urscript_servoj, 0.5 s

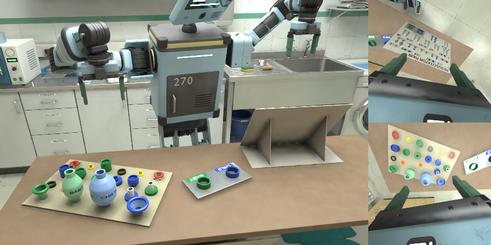R joints 124 71 -87 102 104 -112 34, 392 -423 377, 0 1 -100, 0 100 1, 110. L joints 8 130 22 104 133 -95 25, 339 391 464, 0 0 -100, 0 100 0, 110. Torso joints 504. Base. Camera 1298 -424 700, -86 27 -43, 30 95 -1
servoj([2.1556, 1.2372, -1.5135, 1.7785, 1.8074, -1.9595, 0.5956]) # right
rq_move(0) # right
servoj([0.1400, 2.2614, 0.3926, 1.8201, 2.3199, -1.6579, 0.4424]) # left
rq_move(0) # left
set_torso([0.504])
set_base([0.000, 0.000, 0.0000])

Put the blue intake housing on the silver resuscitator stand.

servoj([2.1157, 1.3334, -1.5077, 1.7105, 1.7215, -1.9633, 0.4128]) # right
set_base([0.000, 0.000, -0.0001])
